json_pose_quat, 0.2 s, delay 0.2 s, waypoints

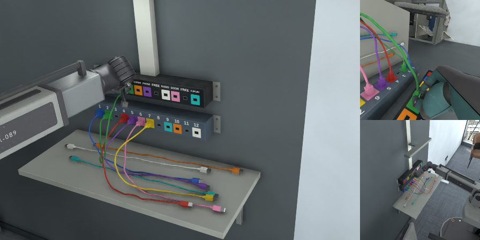R 776 15 272, 84 4 -54, -14 98 -15, 0, tips 19 41 120, 15 63 122, 7 32 71, -8 29 64, -17 31 56. Base. Camera -254 -810 820, 76 45 -46, 49 -87 -5
{"arm": {"position": [0.776, 0.015, 0.272], "rotation": [0.481, -0.098, 0.871, -0.033], "gripper": 0.000, "thumb": [0.019, 0.041, 0.120], "index": [0.015, 0.063, 0.122], "middle": [0.007, 0.032, 0.071], "ring": [-0.008, 0.029, 0.064], "little": [-0.017, 0.031, 0.056]}, "base": [0.000, 0.000, 0.000]}

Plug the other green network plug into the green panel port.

{"arm": {"position": [0.785, 0.015, 0.273], "rotation": [0.480, -0.098, 0.871, -0.033], "thumb": [0.019, 0.064, 0.107], "index": [0.021, 0.034, 0.112], "ring": [-0.008, 0.029, 0.063], "little": [-0.016, 0.031, 0.057]}}
